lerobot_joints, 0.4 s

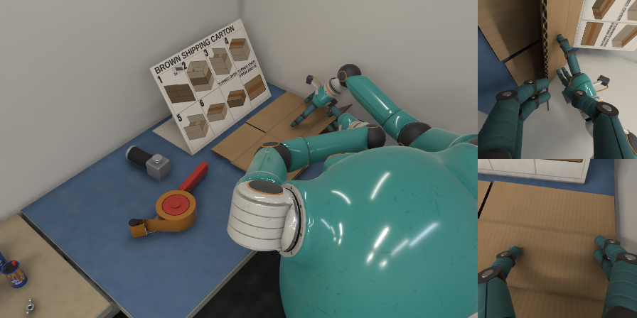R joints 58 21 -12 55 47 -70 58, 679 -146 849, 42 40 -82, 70 -71 1, 116, tips 0 -67 145, 12 65 147, -12 66 147. L joints 75 -5 -74 70 -3 -88 -72, 534 -178 915, 90 1 -43, 41 29 86, 21, tips 0 19 146, 12 -20 147, -12 -18 147. Torso joints 482. Base. Camera -433 412 1786, 70 -20 -69, -28 -96 0
{"right_j1.pos": 58.2, "right_j2.pos": 21.1, "right_j3.pos": -12.4, "right_j4.pos": 55.4, "right_j5.pos": 46.8, "right_j6.pos": -70.2, "right_j7.pos": 58.1, "right_grip.pos": 92, "right_thumb_x.pos": 0.0, "right_thumb_y.pos": -67.3, "right_thumb_z.pos": 145.3, "right_index_x.pos": 11.5, "right_index_y.pos": 65.1, "right_index_z.pos": 146.7, "right_middle_x.pos": -11.5, "right_middle_y.pos": 66.1, "right_middle_z.pos": 146.6, "left_j1.pos": 75.0, "left_j2.pos": -5.1, "left_j3.pos": -73.8, "left_j4.pos": 70.3, "left_j5.pos": -3.1, "left_j6.pos": -87.8, "left_j7.pos": -72.0, "left_grip.pos": 17, "left_thumb_x.pos": 0.0, "left_thumb_y.pos": 19.4, "left_thumb_z.pos": 145.5, "left_index_x.pos": 11.5, "left_index_y.pos": -20.3, "left_index_z.pos": 146.7, "left_middle_x.pos": -11.5, "left_middle_y.pos": -18.1, "left_middle_z.pos": 146.6, "t1.pos": 481.9, "forward.pos": 0.0, "left.pos": 0.0, "turn_left.pos": 0.0}

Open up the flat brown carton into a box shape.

{"right_j1.pos": 57.9, "right_j2.pos": 20.9, "right_j3.pos": -13.0, "right_j4.pos": 55.0, "right_j5.pos": 46.0, "right_j6.pos": -69.5, "right_j7.pos": 57.9, "right_grip.pos": 89, "right_thumb_x.pos": 0.0, "right_thumb_y.pos": -64.4, "right_thumb_z.pos": 146.2, "right_index_x.pos": 11.5, "right_index_y.pos": 65.9, "right_index_z.pos": 146.9, "right_middle_x.pos": -11.5, "right_middle_y.pos": 64.1, "right_middle_z.pos": 147.6, "left_j1.pos": 72.9, "left_j2.pos": -6.4, "left_j3.pos": -72.2, "left_j4.pos": 70.8, "left_j5.pos": -0.7, "left_j6.pos": -87.5, "left_j7.pos": -71.6, "left_grip.pos": 11, "left_thumb_x.pos": 0.0, "left_thumb_y.pos": 19.3, "left_thumb_z.pos": 145.0, "left_index_x.pos": 11.5, "left_index_y.pos": -6.1, "left_index_z.pos": 142.4, "left_middle_x.pos": -11.5, "left_middle_y.pos": -18.2, "left_middle_z.pos": 146.9, "t1.pos": 480.9, "forward.pos": 0.1, "left.pos": -0.1, "turn_left.pos": 0.0}
